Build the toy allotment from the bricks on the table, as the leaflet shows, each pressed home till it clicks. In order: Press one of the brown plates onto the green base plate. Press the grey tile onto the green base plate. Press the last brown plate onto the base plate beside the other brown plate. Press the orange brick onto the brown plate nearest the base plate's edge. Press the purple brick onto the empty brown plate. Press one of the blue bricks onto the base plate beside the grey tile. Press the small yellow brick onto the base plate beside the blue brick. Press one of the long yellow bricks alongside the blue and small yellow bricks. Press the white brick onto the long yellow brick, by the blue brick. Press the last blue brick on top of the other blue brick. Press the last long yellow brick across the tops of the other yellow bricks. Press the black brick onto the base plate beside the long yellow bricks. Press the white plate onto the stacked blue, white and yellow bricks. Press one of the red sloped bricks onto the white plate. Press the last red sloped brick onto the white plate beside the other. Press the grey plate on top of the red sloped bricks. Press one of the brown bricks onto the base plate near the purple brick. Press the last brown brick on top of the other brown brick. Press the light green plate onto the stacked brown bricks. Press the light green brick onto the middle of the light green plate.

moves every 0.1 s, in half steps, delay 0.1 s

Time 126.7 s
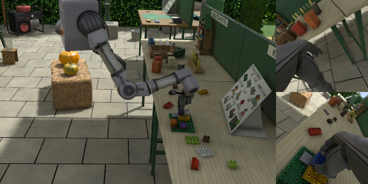C524 R568692626499600501500499600025t515527624i522567625m505567625r488542556l472540551e492649592 L467697798500600500405500470096t515512623i526395624m505394625r484394622l460398603e371615776

R493520499
R493518499
R491518499
hold
hold
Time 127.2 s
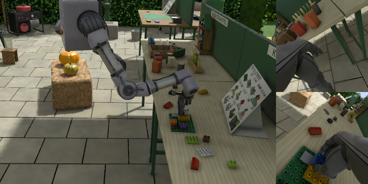C524 R568693626500600501500499600025t515526624i522567625m505566624r488542556l472540551e492649592 L468697798500600500405500470096t515512623i526395624m505394625r484394622l460398603e371615776

R495510498t502517496i499491498m500492498
R497502499t500501500i500500501m500499500
R500502500t500499500i500501500m500501500
R500500500
Rt500500499i500501499
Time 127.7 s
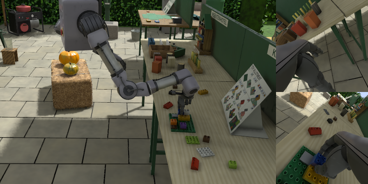C524 R568692626499600501500499600028t515525624i522568626m505567625r488542556l472540551e492649592 L467697798500600500405500469096t515512623i526395624m505394625r484394622l460398603e371615776

Rt500500499m500501500
Rt500497500i500504500m500504500
R500498500t500496500m500504500
R500490500t500493500i501506500m500507500r500499504l500499503
R503478501500502500500t500492500i501508500m500508500r500499505l500499504
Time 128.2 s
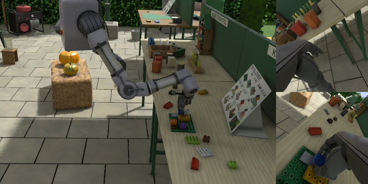C524 R568692626499600501500499600035t515522623i523572625m505571625r488542556l472540551e492649592 L467697798500600500405500470096t515512623i526395624m505394625r484394622l460398603e371615776

R506466504500508500500t500491501i501511500m500511500r500499505l500499505
R512460508500514500500t500490501i501512500m500511500r500499506l500499505
R518472512500522500500t500490500i501511500m500511500
R525486518500530500500t500493500i501506500m500506500r500499504
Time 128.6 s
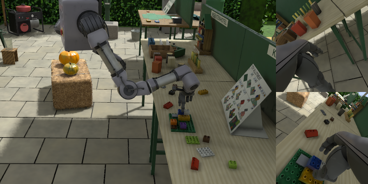C524 R569686626499600501505499600057t515511624i524583625m505583625r489541562l473538557e493648592 L467697798500600500405500470096t515512623i526395624m505394625r484394622l460398603e371615776

R528498521500536500500l500500501
R531500522499538498500r500500501
R530500520499538498500
R529500523499538498500
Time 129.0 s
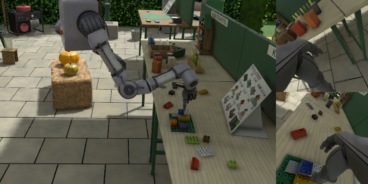C524 R575684630499600501529500596070t514504624i524589625m505589625r489540566l473538559e493649596 L467697798500600500405500470096t515512623i526395624m505394625r484394622l460398603e371615776

R529500523500538500500
R529500523500536500500
R531500522499536498500
R530500520499538498500
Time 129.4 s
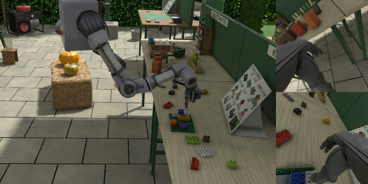C524 R581684635499600501554500584070t514504624i524589625m505589625r489540566l473538559e492650603 L467697798500600500405500470096t515512623i526395624m505394625r484394622l460398603e371615776

R529500523499538498500
R529500523497538499500
R529500523498536501500
R531500522500538500500
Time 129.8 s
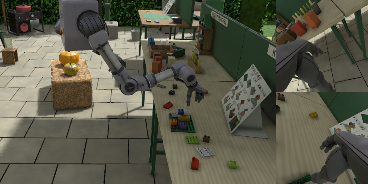C524 R587684639500600500574500567070t514504624i524589625m505589625r489540566l473538559e492650611 L467697798500600500405500470096t515512623i526395624m505394625r484394622l460398603e371615776

R530500520499538498500
R528500521499536498500
R526504520499534498500
R522510517499528498500
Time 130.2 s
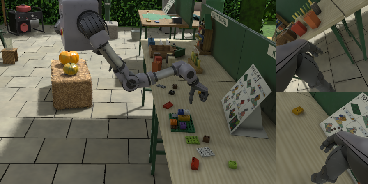C524 R593684644500600500590500544070t514504624i524589625m505589625r489540566l473538559e494648620 L467697798500600500405500470096t515512623i526395624m505394625r484394622l460398603e371615776

R516520513498520501500
R511528506498514501500
R506524504
R500518500
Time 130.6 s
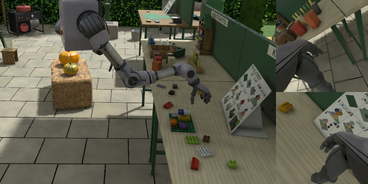C524 R597687646499600500595501531070t514504624i524589625m505589625r489540566l473538559e496646625 L467697798500600500405500470096t515512623i526395624m505394625r484394622l460398603e371615776

R498508501
R499504498
hold
hold
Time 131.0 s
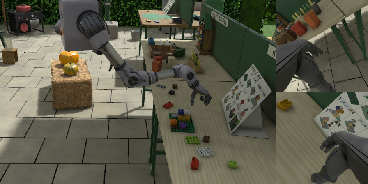C524 R597690646500600500596500529070t514504624i524589625m505589625r489540566l473538559e495646625 L467697798500600500405500470096t515512623i526395624m505394625r484394622l460398603e371615776

B501501501
B508503510
R501500502 B521506527
B536511545
B546515557
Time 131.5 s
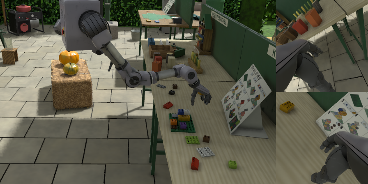C524 R600691653500600499595501532070t514504624i524589625m505589625r489540566l473538559e499646630 L465698801500600500406500466096t515512623i526395624m505394625r484394622l460398603e370615776

B551517563
B549516561
B540513550
B526509534
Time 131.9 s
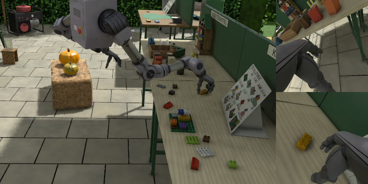C524 R615690698500600500588500548070t514504624i524589625m505589625r489540566l473538559e519646656 L457697820500600500413500451096t515512623i526395624m505394625r484394622l460398603e367615779

B512504516
hold
hold
hold
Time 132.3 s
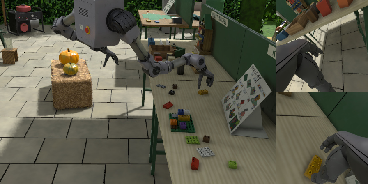C524 R618690715500600499585501553070t514504624i524589625m505589625r489540566l473538559e525646667 L452697826500600500416500445096t515512623i526395624m505394625r484394622l460398603e366615779

hold
hold
hold
hold
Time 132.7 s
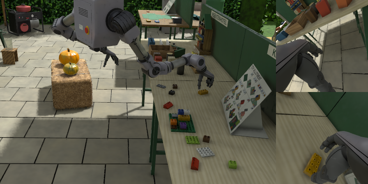C524 R618690714500600499585500553070t514504624i524589625m505589625r489540566l473538559e525646666 L453697826500600500416500446096t515512623i526395624m505394625r484394622l460398603e365615779

hold
R500506500
R500514500
R498524500
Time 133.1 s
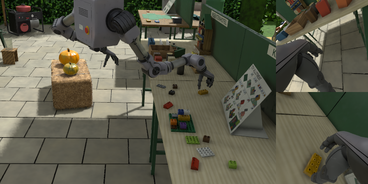C524 R618691714500600500585500553070t514504624i524589625m505589625r489540566l473538559e525646666 L453697826500600500416500446096t515512623i526395624m505394625r484394622l460398603e365615779

R498528500
R498528500
R500524500t501503500i500497500m500498500
R502516500t501506500i499494500m500495500
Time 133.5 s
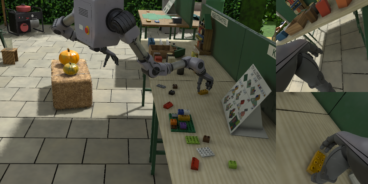C524 R618696714500600499585501553070t514504624i524589625m505589625r489540566l473538559e525646666 L453697826500600500416500446096t515512623i526395624m505394625r484394622l460398603e365615779

R502508500
R500504500t500505500i499494500m500495500
Rt499500500i500499500m500495500
Rt500501500m500500501
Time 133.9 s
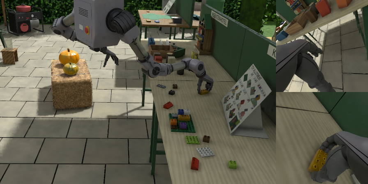C524 R618698714500600500585500553061t515508624i524584625m505584625r489540566l473538559e525646666 L453697826500600500416500446096t515512623i526395624m505394625r484394622l460398603e365615779

Rt501514499i499493500m500495499r500500499l500500499
Rt502529496i499487499m500489497r500500497l500500497
Rt503538492i499481498m500482496
R500500500m500483496r500500497
Rt503538492i498479498m500481496r500500497l500500498
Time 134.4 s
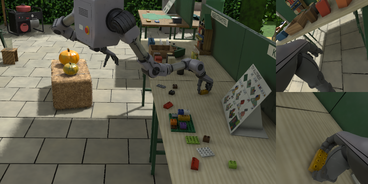C524 R618698714500600499585500553058t515511624i524583625m505583625r489540563l473538556e525646666 L453697826500600500416500446096t515512623i526395624m505394625r484394622l460398603e365615779

Ri498480497l500500498
Rr500500497l500500498
Rt504538491r500500497l500501498
hold
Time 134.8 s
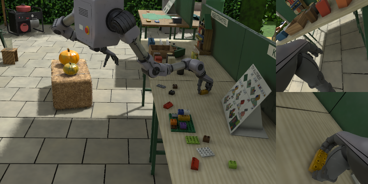C524 R618698714500600500585500553057t514510624i524583625m505582625r489540560l473538554e525646666 L453697826500600500416500446096t515512623i526395624m505394625r484394622l460398603e365615779

Rr500501497l500501498
R500500498
hold
Rt505538491r500501499l500501499
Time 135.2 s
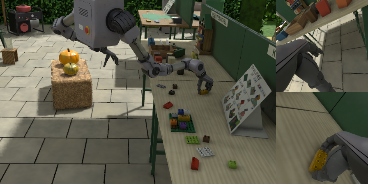C524 R618698714500600499585500553057t514510624i524583625m505583625r488541557l472539552e525646666 L453697826500600500416500446096t515512623i526395624m505394625r484394622l460398603e365615779

hold
hold
R500486500
R500470498502502500500
R500442488502504500500
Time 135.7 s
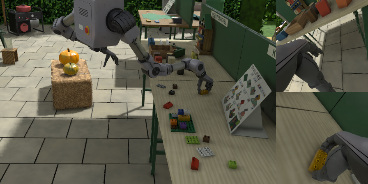C524 R618698713500600499585501553057t515510624i524583625m505582625r488542556l472540551e525646666 L453697826500600500416500446096t515512623i526395624m505394625r484394622l460398603e365615779

R502426469500506500500
R504432439500512500500
R504454409498520500500
R504478391498522502500
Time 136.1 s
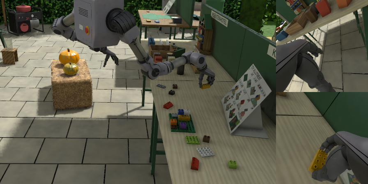C524 R618684707500600501587499549057t515510624i524583625m505582625r488542556l472540551e524648662 L453697826500600500416500446096t515512623i526395624m505394625r484394622l460398603e365615779

R505492384500524502500
R505500384500524500500
R505500384498524500500
R505500382498524500500
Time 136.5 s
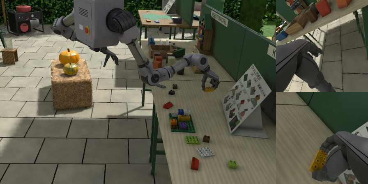C524 R619682684500600500594500533057t515510624i524583625m505582625r488542556l472540551e524652646 L453697826500600500416500446096t515512623i526395624m505394625r484394622l460398603e365615779

R507500382500526500500
R506500386500524500500
R504500389500524500500
R505500397500522500500
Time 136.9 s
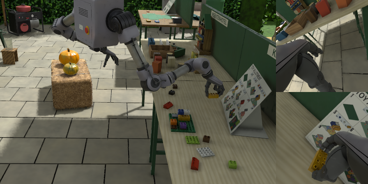C524 R620682660500600500599500516057t515510624i524583625m505582625r488542556l472540551e523652625 L453697826500600500416500446096t515512623i526395624m505394625r484394622l460398603e365615779

R505500411500518500500
R504500439498514500500
R501500462
R500500484500504500500
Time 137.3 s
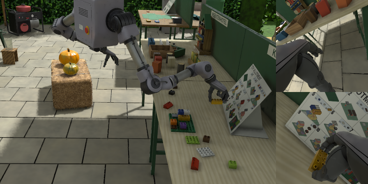C524 R621682641500600500600500503057t515510624i524583625m505582625r488542556l472540551e523648608 L453697825500600500416500446096t515512623i526395624m505394625r484394622l460398603e365615779

hold
hold
hold
hold
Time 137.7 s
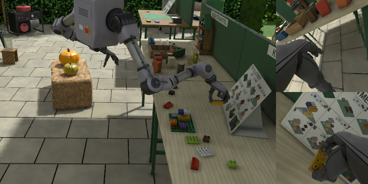C524 R621682639500600500600500501057t515510624i524583625m505582625r488542556l472540551e523647606 L453697826500600500416500446096t515512623i526395624m505394625r484394622l460398603e365615779

B499500500
B492501500
B480503500
B466506500
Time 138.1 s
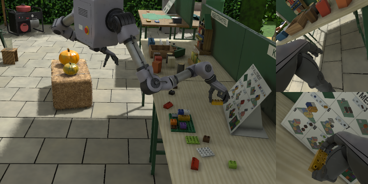C524 R620681639500600500600500501057t515510624i524583625m505582625r488542556l472540551e522647605 L452697825500600500416500446096t515512623i526395624m505394625r484394622l460398603e365615779

B453508500
B443509500
B438510500
B437510500
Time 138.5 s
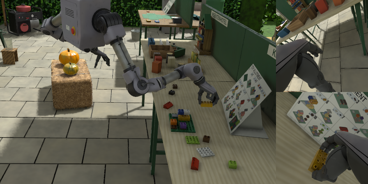C524 R601681630500600500600500501057t515510624i524583625m505582625r488542556l472540551e506647598 L432697817500600500416500446096t515512623i526395624m505394625r484394622l460398603e348615772

B440510500
B445509500
B455508500
B467506500
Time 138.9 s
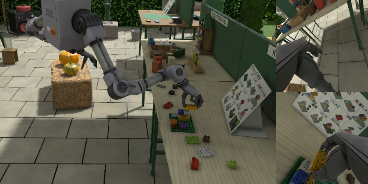C524 R578682620500600500600500501057t515510624i524583625m505582625r488542556l472540551e482647588 L409697807500600500416500446096t515512623i526395624m505394625r484394622l460398603e325615761

B482503500
hold
hold
hold
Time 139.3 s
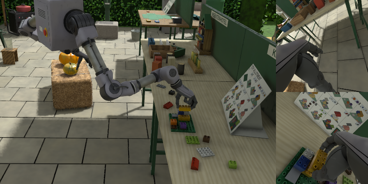C524 R572682618500600500600500501057t515510624i524583625m505582625r488542556l472540551e473647584 L403697804500600500416500446096t515512623i526395624m505394625r484394622l460398603e316615758

hold
R498502498
hold
hold
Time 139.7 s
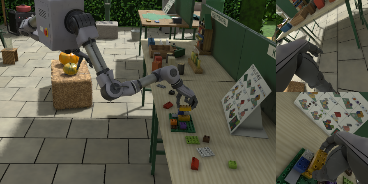C524 R572682618500600500600500501057t515510624i524583625m505582625r488542556l472540551e474647584 L404697804500600500416500446096t515512623i526395624m505394625r484394622l460398603e317615758

hold
R500508498
R500516498
R498526496
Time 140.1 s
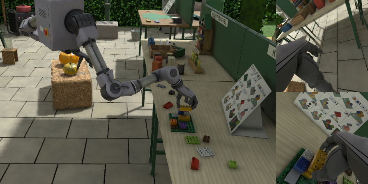C524 R572682618500600500600500501057t515510624i524583625m505582625r488542556l472540551e474647584 L404697804500600500416500446096t515512623i526395624m505394625r484394622l460398603e316615758

R498532496
R498532496
R500526500502500500500
R500518502
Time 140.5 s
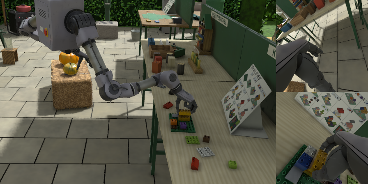C524 R572689617500600500600500501057t515510624i524583625m505582625r488542556l472540551e472648585 L404697804500600500416500446096t515512623i526395624m505394625r484394622l460398603e316615758

R500512502500500500500
R500508500
R500504500
R500502500
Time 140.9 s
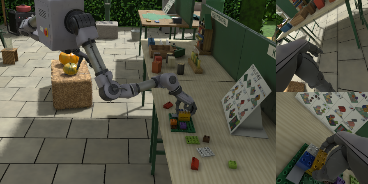C524 R572691617500600500600500501057t515510624i524583625m505582625r488542556l472540551e472649586 L404697804500600500416500446096t515512623i526395624m505394625r484394622l460398603e316615758

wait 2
R498504500
R498508500
R496514501
R492520499
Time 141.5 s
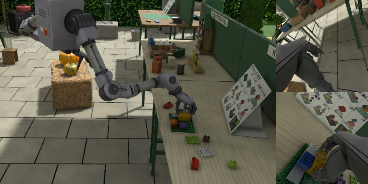C524 R572691617500600500600500501057t515510624i524583625m505582625r488542556l472540551e471649586 L404697804500600500416500446096t515512623i526395624m505394625r484394622l460398603e316615758

R490526499
R488532500
R486534500t503538491r500501500
R486532500
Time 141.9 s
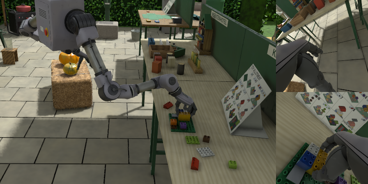C524 R572692617501600500600499501057t515510624i524583625m505582625r488542556l472540551e470650587 L404697804500600500416500446096t515512623i526395624m505394625r484394622l460398603e316615758

hold
hold
R488524500
R492516499t502529495i499486498m500487497
R494510499t501510500i500495500m500495500
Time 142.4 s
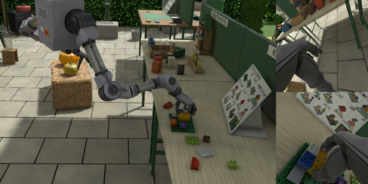C524 R572692617501600500600499501057t515510624i524583625m505582625r488543556l472540551e470650587 L404697804500600500416500446096t515512623i526395624m505394625r484394622l460398603e316615758

R498506498t500499500i500500501m500499500
R500502500i500500501m500500501
R500500500t500499500i500501500m500501500
hold
